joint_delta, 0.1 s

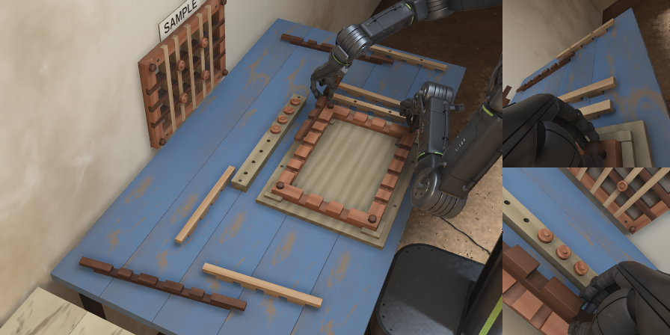R joints 59 19 -81 86 39 -77 68, 534 -21 107, -22 0 -98, 98 0 -22, 14, tips 13 25 105, 20 52 106, 5 52 105, -9 36 47, -18 35 43. L joints 15 22 -70 121 11 -68 18, 280 -66 65, 0 0 -100, -52 85 -1, 12, tips 12 -25 105, 21 -49 105, 5 -51 105, -9 -36 47, -18 -35 43. Torso joints 841. Base. Camera 173 1231 1102, 30 -64 -71, -90 -44 1

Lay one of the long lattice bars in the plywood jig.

R500500500500500500500487t501512497i499494498m500495498r500499500l500500500 L496499498489495511499488t501486496i498507497m501506498r500500500l500500500 B500500500
